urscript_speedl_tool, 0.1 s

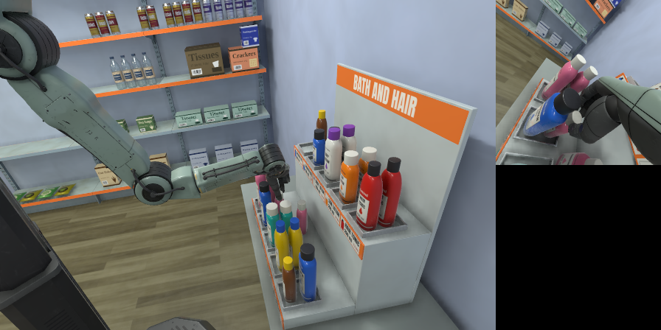R 50 607 811, 13 99 1, 12 -3 99, 24, tips 20 33 148, 31 77 151, 8 76 150, -14 52 68. Base. Camera 748, -6 50 86, 99 12 0

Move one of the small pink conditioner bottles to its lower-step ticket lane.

speedl(in_tool([-0.026, -0.066, -0.152, 0.03, 0.00, 0.18]), a=5)
rq_move(189)
set_thumb([0.002, -0.055, 0.002])
set_index([0.007, 0.048, 0.004])
set_middle([0.000, 0.043, 0.001])
set_ring([0.000, 0.005, 0.011])
set_base([0.000, 0.000, 0.00])
